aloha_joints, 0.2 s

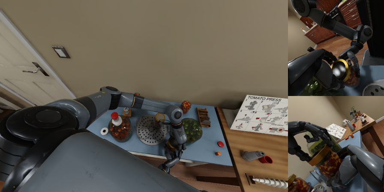R joints 15 15 -113 54 -45 -99 -127, 338 -77 59, 91 36 -22, 37 -93 0, 70, tips 16 3 124, 28 90 125, 6 90 124, -13 42 57. L joints 47 25 -80 73 -82 55 94, 351 -77 137, 0 0 -100, 61 79 0, 63, tips 17 -8 124, 28 -90 125, 6 -85 124, -14 -43 56. Torso joints 848. Base. Head 25 53. Camera 117 32 834, 55 25 -80, 42 -91 0
[0.821, 0.438, -1.405, 1.277, -1.434, 0.961, 1.635, 0.66, 0.017, -0.008, 0.124, 0.028, -0.090, 0.125, 0.006, -0.085, 0.124, -0.014, -0.043, 0.056, 0.269, 0.261, -1.970, 0.944, -0.779, -1.725, -2.218, 0.73, 0.016, 0.003, 0.124, 0.028, 0.090, 0.125, 0.006, 0.090, 0.124, -0.013, 0.042, 0.057, 0.848, 0.000, 0.000, 0.000, 0.435, 0.926]

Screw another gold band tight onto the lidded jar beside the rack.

[0.816, 0.432, -1.406, 1.265, -1.435, 0.957, 1.626, 0.49, 0.021, -0.046, 0.116, 0.026, -0.070, 0.124, 0.006, -0.067, 0.121, -0.013, -0.043, 0.056, 0.269, 0.261, -1.971, 0.942, -0.779, -1.725, -2.218, 0.57, 0.019, 0.043, 0.117, 0.027, 0.072, 0.124, 0.006, 0.070, 0.121, -0.013, 0.042, 0.058, 0.848, 0.000, 0.000, 0.000, 0.435, 0.926]
